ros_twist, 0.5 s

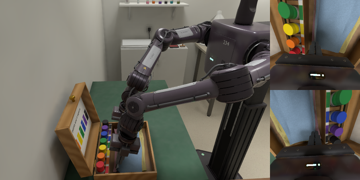R 622 35 50, 26 -4 -97, 95 -16 26, 2. L 650 213 49, 26 -4 -97, -95 16 -26, 2. Base. Camera 702 734 681, -19 -85 -50, -98 22 1

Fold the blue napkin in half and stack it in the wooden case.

right_twist: {linear: {x: -0.001, y: 0.001, z: -0.002}, angular: {x: 0.00, y: 0.00, z: 0.00}}
right_gripper: {position: 0.028}
left_twist: {linear: {x: 0.000, y: -0.001, z: 0.000}, angular: {x: 0.00, y: 0.00, z: 0.00}}
left_gripper: {position: 0.028}
cmd_vel: {linear: {x: 0.000, y: 0.000}, angular: {z: 0.000}}
